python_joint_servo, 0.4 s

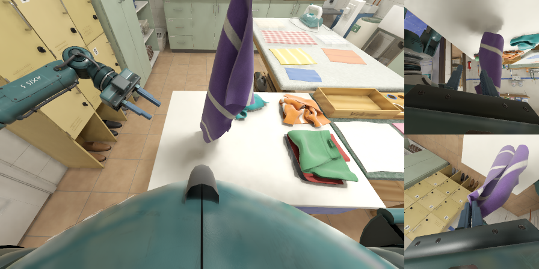R joints 114 39 -70 93 -71 83 -60, 473 -80 1305, 35 53 -77, -72 -37 -59, 4. L joints 68 54 -66 92 -48 79 -91, 439 149 1031, -25 -80 -54, 88 -43 22, 40. Torso joints 410. Base. Head 0 52. Camera 105 0 1331, 62 0 -78, 0 -100 0
right.servo_j([1.995, 0.672, -1.215, 1.618, -1.239, 1.457, -1.041])
right.gripper.move(0.004)
left.servo_j([1.178, 0.946, -1.151, 1.610, -0.835, 1.377, -1.587])
left.gripper.move(0.040)
torso.move(0.410)
base.move(0.000, 0.000, 0.000)
head.move(-0.001, 0.901)

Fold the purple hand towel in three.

right.servo_j([1.946, 0.691, -1.185, 1.561, -1.119, 1.434, -0.894])
right.gripper.move(0.000)
left.servo_j([1.111, 0.952, -1.154, 1.618, -0.733, 1.229, -1.531])
torso.move(0.412)
